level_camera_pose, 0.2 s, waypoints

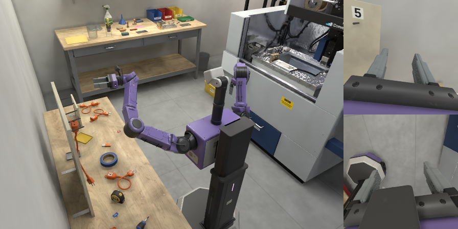R 548 1070 1819, 0 100 0, 83 0 56, 94. L -430 727 1301, -96 0 -30, -30 0 96, 52. Base. Camera 1240, 1 59 81, 100 -2 0
R637768705500600500583500556094 L392682575404500470470500596052 B500500500

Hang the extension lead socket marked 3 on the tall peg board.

R637767704500600500583500556094 L393681575404500470470500596052 B537499480
